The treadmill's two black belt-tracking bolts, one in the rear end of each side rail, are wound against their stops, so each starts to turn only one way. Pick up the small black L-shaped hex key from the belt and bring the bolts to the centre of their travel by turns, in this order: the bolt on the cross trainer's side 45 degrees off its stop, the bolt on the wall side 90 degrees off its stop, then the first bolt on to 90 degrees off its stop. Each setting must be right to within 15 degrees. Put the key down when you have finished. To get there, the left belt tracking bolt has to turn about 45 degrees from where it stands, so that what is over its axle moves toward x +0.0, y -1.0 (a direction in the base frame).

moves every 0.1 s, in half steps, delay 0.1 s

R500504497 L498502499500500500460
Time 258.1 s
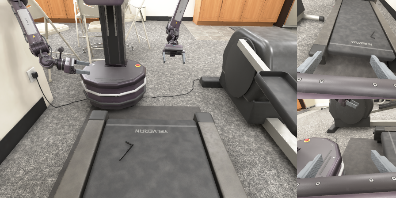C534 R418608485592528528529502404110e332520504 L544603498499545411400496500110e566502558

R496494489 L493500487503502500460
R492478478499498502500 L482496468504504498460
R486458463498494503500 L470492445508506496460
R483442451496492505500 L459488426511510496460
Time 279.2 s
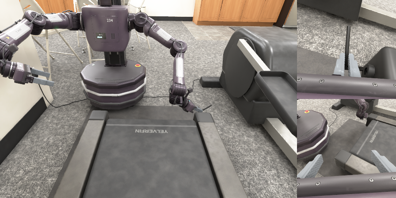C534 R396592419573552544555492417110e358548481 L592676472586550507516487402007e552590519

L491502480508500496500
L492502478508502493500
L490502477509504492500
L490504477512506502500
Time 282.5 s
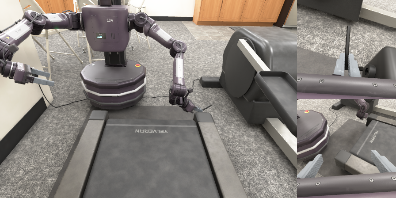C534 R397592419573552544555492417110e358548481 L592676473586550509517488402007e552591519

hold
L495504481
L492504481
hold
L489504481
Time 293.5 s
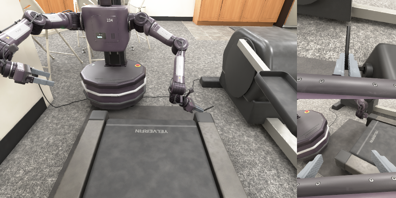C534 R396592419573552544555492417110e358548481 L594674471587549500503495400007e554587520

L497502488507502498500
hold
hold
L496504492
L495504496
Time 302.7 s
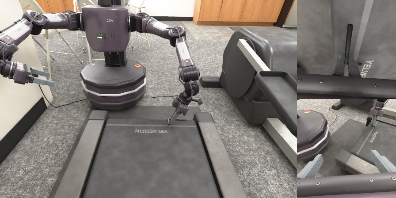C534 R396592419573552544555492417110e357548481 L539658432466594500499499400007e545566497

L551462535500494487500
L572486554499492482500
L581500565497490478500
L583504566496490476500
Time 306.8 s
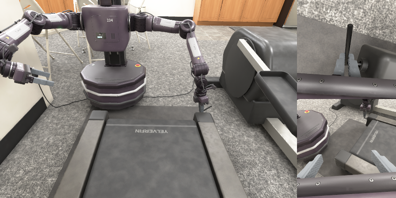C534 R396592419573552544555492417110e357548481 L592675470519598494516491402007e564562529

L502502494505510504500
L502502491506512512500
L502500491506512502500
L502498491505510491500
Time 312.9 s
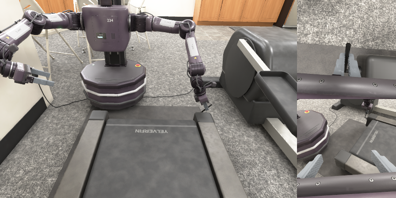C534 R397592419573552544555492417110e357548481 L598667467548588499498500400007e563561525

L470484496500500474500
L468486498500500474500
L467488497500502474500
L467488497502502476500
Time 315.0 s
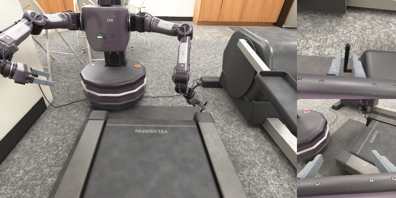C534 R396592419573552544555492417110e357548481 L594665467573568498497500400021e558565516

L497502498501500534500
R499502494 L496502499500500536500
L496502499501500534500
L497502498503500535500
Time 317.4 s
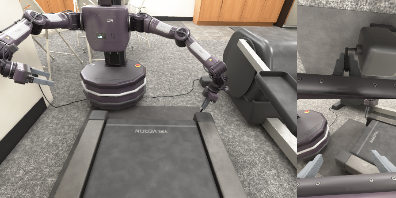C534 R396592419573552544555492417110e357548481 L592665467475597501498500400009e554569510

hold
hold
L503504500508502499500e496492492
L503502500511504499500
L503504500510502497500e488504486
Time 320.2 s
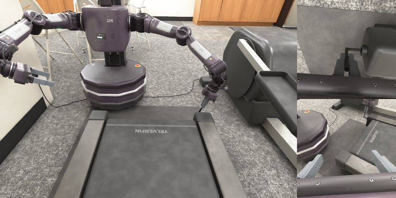C534 R396592419573552544555492417110e357548481 L591665471475597502498502400008e557567513

L468454498
L454444497498500499500
L438448491497500498500
R498504493 L418464484495500496500
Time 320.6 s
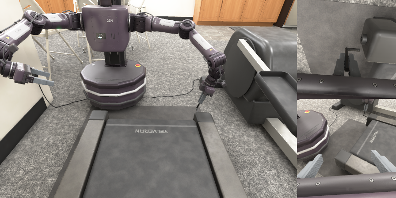C534 R396592419573552544555492417110e357548481 L585656471476597500498500400008e563560525

L405480478495500496500
L401484477492500497500
L401484477492500497500
L401484477492500497500
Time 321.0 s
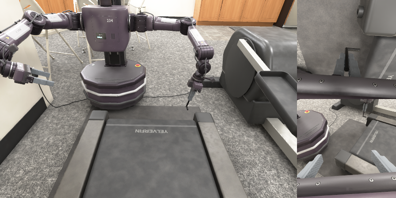C534 R396592419573552544555492417110e357548481 L565649467479598495498495400008e566559536

L401486477492500497500
L401486477494500495500
L402486476492502494500
L402486476491502495500
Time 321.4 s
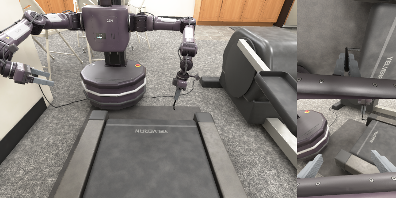C534 R396592419573552544555492417110e357548481 L543645461483598490498489401008e566558536

L401486477492500497500e495492478
Re487474510 L402486478494500495500e490486464
L401490483497500495500
L403496494501500496500
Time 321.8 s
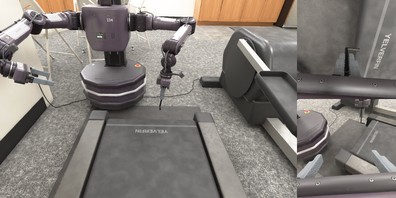C534 R396592419573552544555492417110e357548481 L521642456487598484497483401008e564557527

L402504504507500495500
L402512514512500494500
Re484478508 L401516521515500494500e451492423
L402518524515500494500e443492424
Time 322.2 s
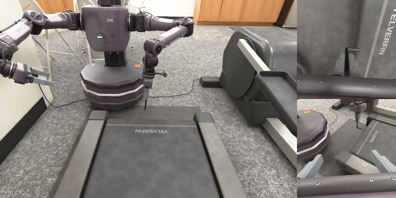C534 R396592419573552544555492417110e358548481 L499642457492599488497488401008e556557511

L402518524517500495500e430484424
L403518525518500494500e417472424
L402516524517500495500e405462430
L403518525517500495500e402470440
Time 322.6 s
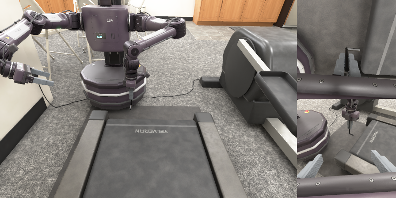C534 R396592419573552544555492417110e357548481 L476645462496600500497500400008e540554492

L403516522515500494500e400486449
L402518524517500495500e396488458
L403520525517500495500e398492467
L406522522515500494500
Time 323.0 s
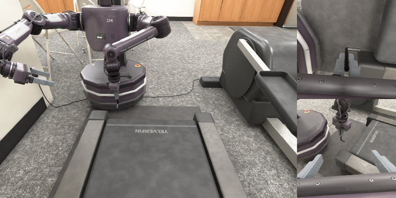C534 R396592419573552544555492417110e357548481 L455649468501599513497513401008e516550479

L415534520514500496500
L430550514
L448558510503500500500
L465552505
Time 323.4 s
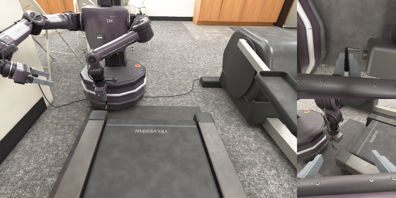C534 R396592419573552544555492417110e357548481 L436656472505597522498522403008e495557475

L478536498
L490518490
L497506488
hold
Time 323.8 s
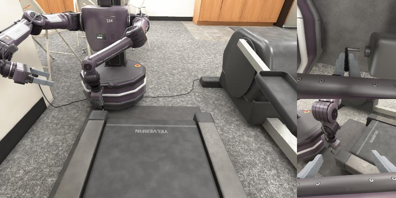C534 R396592419573552544555492417110e357548481 L430664472505597523498523403008e488562475

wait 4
L500504500
hold
hold
hold
L500502487500498500500
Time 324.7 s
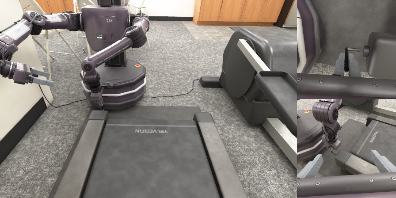C534 R396592419574552544555492417110e357548481 L430664472505597523498523403008e488562475

L499502479
L499502482
L500504490
L499504494
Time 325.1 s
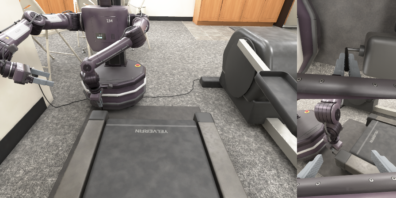C534 R396592419573552544555492417110e357548481 L430663468504597523499523403008e487562475

L499502494
L499500494499500502500
L500500497
L500498497
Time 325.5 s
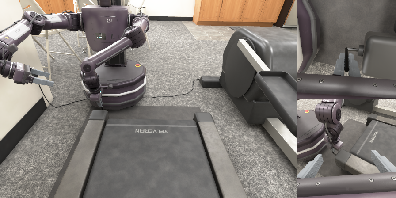C534 R396592419573552544555492417110e357548481 L430663468504597523499523403008e487562475

L500498497
L498500499
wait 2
L501500498
L500500500497500500500
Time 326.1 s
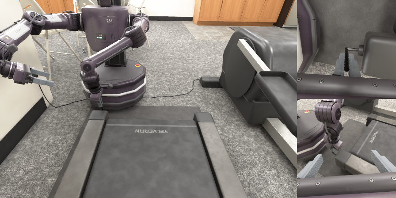C534 R396592419573552544555492417110e357548481 L430663468504597522499522403008e487562475

L499500502493498499500
L496502502491500495500
L497502500489500494500
L502502501489500504500
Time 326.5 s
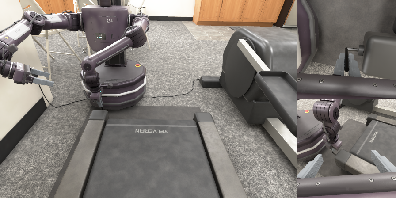C534 R396592419573552544555492417110e357548481 L430663469506598518499518402008e487561475

L507502501487500513500e547480496
L500502500488500503500
L497504500487500490500
L500504500487500497500
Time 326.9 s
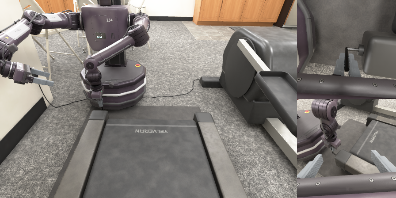C534 R396592419573552544555492417110e357547481 L431664470502599512498512401008e490560475

L503504500491500505500
L501504498490500503500
L500504500493500499500
L498504499494500498500
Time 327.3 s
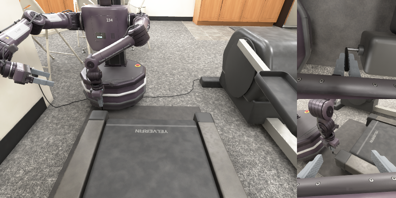C534 R396592419573552544555492417110e357548481 L430665470503600504499504400008e491560475

hold
hold
L501502498
hold
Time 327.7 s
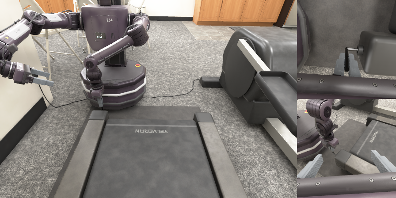C534 R396592419574552544555492417110e357548481 L430665470504600501499501400008e490560475

L500504497494500501500
L499504494492500501500
L500502497497500500500
L499502494
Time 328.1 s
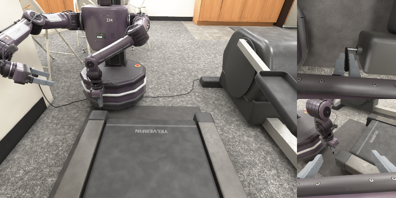C534 R396592419574552544555492417110e357548481 L430665470504600498499498400008e491560475

L498502493497500500500
L498502493493500499500
L499502492497500500500
L501502493500500500500
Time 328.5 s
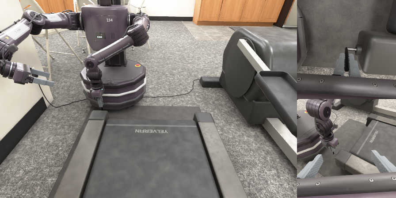C534 R396592419573552544555492417110e357548481 L430665469504600498499498400008e490560475

L501502493497500500500
L499504492492500501500
L499502494497500500500
L500502497503500500500
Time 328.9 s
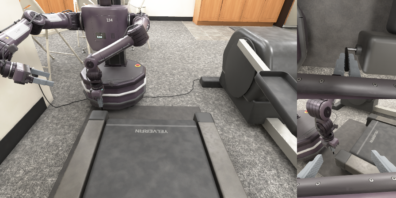C534 R396592419574552544555492417110e357548481 L430665469504600498499498400008e490560475

hold
hold
L506504499499500502500
L511504499499500504500
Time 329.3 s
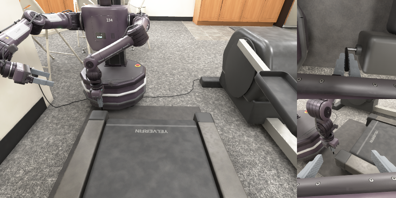C534 R396592419573552544555492417110e357548481 L430665469504600500499500400008e490560475

L518504497500500510500
L524506499500500516500
L528508497501500518500
L530510498499498517500
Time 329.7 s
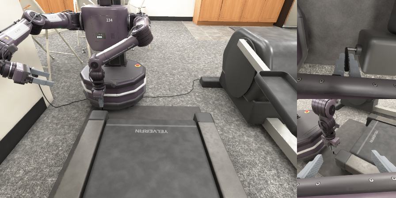C534 R396592419574552544555492417110e357548481 L431665469495600500498500400008e498560475

L527510498499498507500
hold
hold
L524510499499498507500
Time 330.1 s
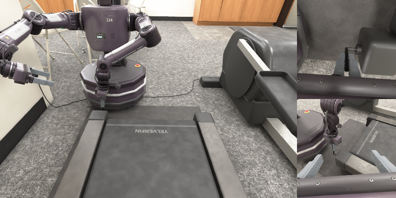C534 R396592419573552544555492417110e357548481 L433665469485599500498500400008e507561477

L527512498499500520500
R499502494 L527514498500500526500
L527516498500498526500e579504529
L527518498502498527500
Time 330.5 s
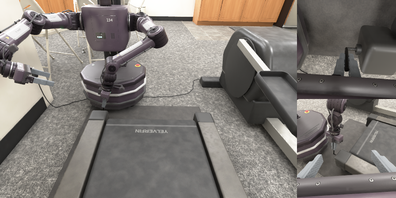C534 R396592419573552544555492417110e357548481 L434665469473596500498500400008e518563480

R501504493 L527520498500498528500
L527522498500498528500
L527524498500498528500
L525526497500498528500
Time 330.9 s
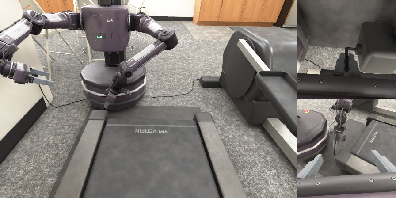C534 R396592419573552544555492417110e357548481 L437667469448586501498499400008e532567487

L524528499502498530500
L522530497503498528500
L521530499502496527500
L520532498502496527500
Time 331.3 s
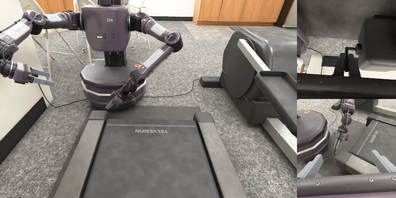C534 R396592419573552544555492417110e357548481 L440668469428570501498499400008e541574495

L517532498502498527500
L517532498501498521500e508522516
L514530498500498516500
L511528499501498506500
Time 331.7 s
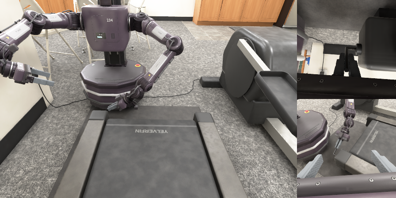C534 R396592419573552544555492417110e357548481 L441671469414552501498499400008e543580500

hold
hold
hold
L503512500
L499504502501498493514
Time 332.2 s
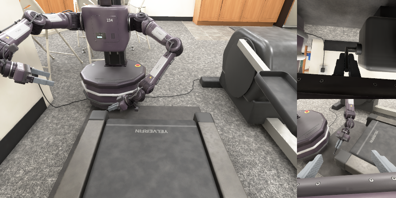C534 R396592419573552544555492417110e357548481 L442671469412548501498499400008e543582501

L497502500
R498502493
hold
L500502500500500497500
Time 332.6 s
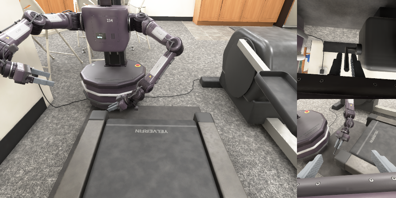C534 R396592419573552544555492417110e357548481 L441671469413550501499499400022e543581501

L500504500500500490500
L503508500499500482500
L503510500501500473500
L503508500501500467500
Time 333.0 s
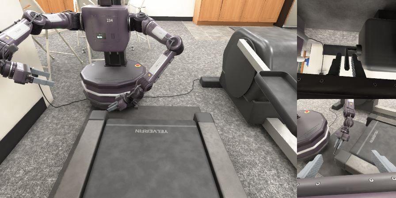C534 R396592419573552544555492417110e357548481 L442671469418557500499499400022e543579500

L504508498499500466500
L506510499500500464500
L506510499502500466500e475466470
L504508498501500467500
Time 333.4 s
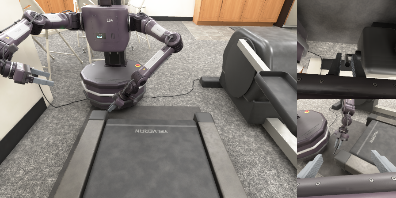C534 R396592419573552544555492417110e357548481 L442672469435576500499499400022e540573495

L504506498499500466500
L504506498500500464500
L501504498500500464500
L500504500499500466500
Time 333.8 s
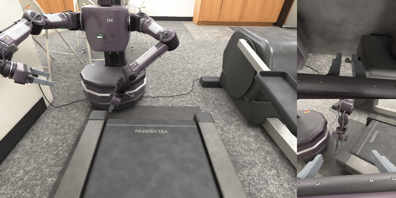C534 R396592419573552544555492417110e357548481 L444673469454589500499500400022e531568487

L501502498499500466500
L501502498501500467500e430476470
L500502500501500467500
L500502500501500467500
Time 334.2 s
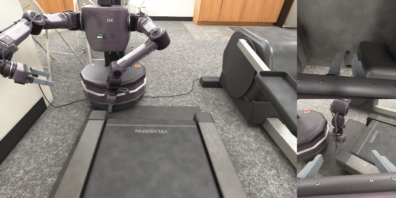C534 R396592419573552544555492417110e357548481 L444673469481598500499500400022e517565480

L498502499500500472500
L500502500499500479500
hold
hold
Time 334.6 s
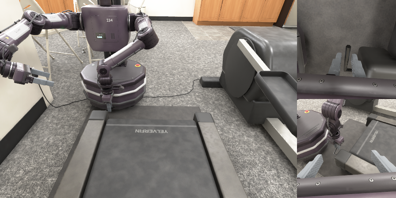C534 R396592419573552544555492417110e357548481 L444672469503600500499500400022e502564476

hold
L498504499500500500478
hold
hold
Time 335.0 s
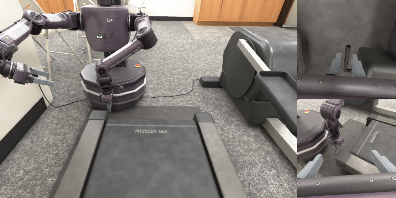C534 R396592419573552544555492417110e357548481 L444672469504600500499500400022e502563476

hold
hold
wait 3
L501506498
L502510497500500503500
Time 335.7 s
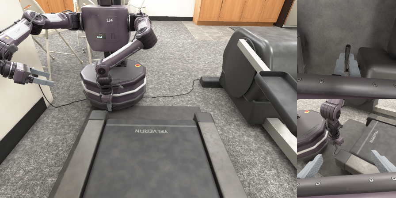C534 R396592419573552544555492417110e357548481 L444672469504600500499500400007e501564476

L504516498500500510500
L507522498501500518500
L507532498502498527500
L507538498501498534500
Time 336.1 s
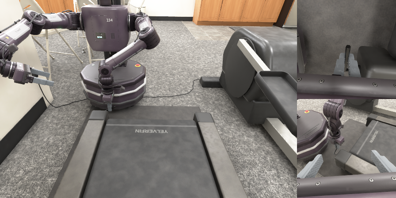C534 R396592419574552544555492417110e357548481 L444673469496600500498500400008e507564477

L506540499501498534500e576520527
L503538500501498534500e564520528
L501538498501498531500
L498538499501498531500
